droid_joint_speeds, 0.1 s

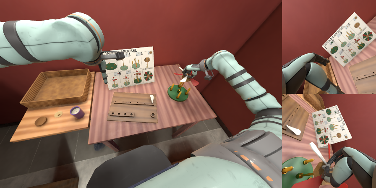R joints 3 70 16 102 100 -78 -4, 453 -489 195, 10 -16 -98, 87 49 1, 0, tips 16 30 90, 16 45 92, 5 38 53. L joints 106 41 -72 110 105 -112 128, 467 -2 335, 0 0 -100, -100 0 0, 81, tips 13 10 103, 18 -89 104, 3 -90 105. Torso joints 247. Camera 130 -30 604, 55 -24 -80, -35 -94 4

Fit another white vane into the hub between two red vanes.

[0.00, 0.00, 0.00, 0.00, 0.00, 0.00, 0.00, 0.98, -0.001, -0.015, 0.008, 0.000, 0.000, 0.000, 0.000, 0.000, 0.000, 0.00, 0.00, 0.00, 0.00, 0.00, 0.00, 0.00, 0.00, 0.000, 0.000, 0.000, 0.000, 0.000, 0.000, 0.000, 0.000, 0.000, 0.000]
